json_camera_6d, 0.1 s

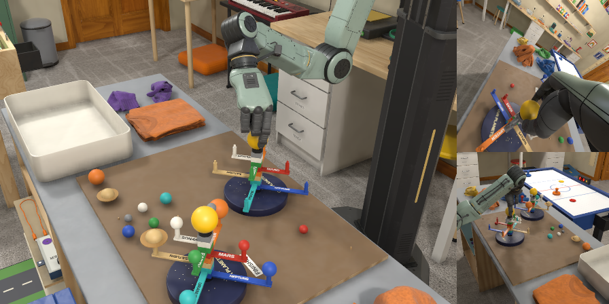R 72 -40 1167, 0 85 53, 21 52 -83, 27, tips 19 25 148, 20 88 149, 8 52 86, -13 48 76. Base. Camera 1543, 0 -85 -53
{"arm": {"position": [0.072, -0.040, 1.167], "rotation": [0.978, -0.113, 0.178, 0.211, 0.517, -0.829], "gripper": 0.027, "thumb": [0.019, 0.025, 0.148], "index": [0.020, 0.088, 0.149], "middle": [0.008, 0.052, 0.086], "ring": [-0.013, 0.048, 0.076]}, "base": [0.000, 0.000, 0.000]}

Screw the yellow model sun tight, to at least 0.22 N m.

{"arm": {"position": [0.072, -0.040, 1.167], "rotation": [0.984, -0.095, 0.149, 0.177, 0.521, -0.835], "gripper": 0.012, "thumb": [0.021, 0.045, 0.144], "index": [0.023, 0.067, 0.145], "middle": [0.008, 0.052, 0.082], "ring": [-0.013, 0.048, 0.073]}, "base": [0.000, 0.000, 0.000]}
